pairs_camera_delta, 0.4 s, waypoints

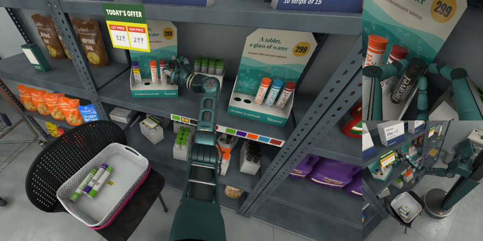R -23 -255 734, -29 -64 72, 96 -15 25, 36, tips 0 -41 152, 19 11 152, -15 9 152. Base. Head 9 43. Camera 851, 0 -74 -68

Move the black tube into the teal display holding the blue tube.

position x=+0 y=+0 z=+0 rotation rx=+0.0 ry=+0.0 rz=+0.0 grip=-8 thumb thumb_x=+0 thumb_y=+4 thumb_z=+2 index index_x=-5 index_y=-2 index_z=+0 middle middle_x=+3 middle_y=-2 middle_z=+0
